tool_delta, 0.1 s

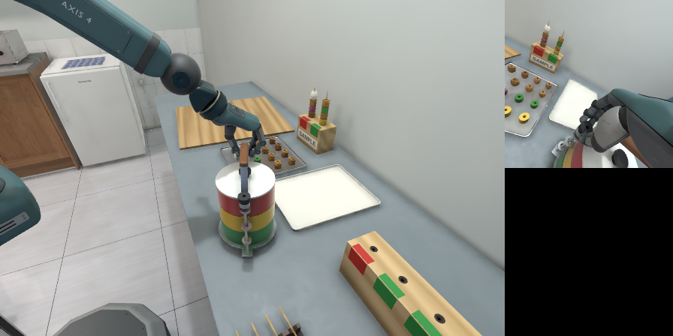R -28 345 555, 0 99 12, 100 -1 9, 14, tips 10 33 123, 25 60 125, 6 64 125. Base. Camera 1382, -1 58 81, 100 2 0

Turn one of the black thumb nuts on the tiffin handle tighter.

R498499500497513516486t512526490i497488496m499483493 B500500500
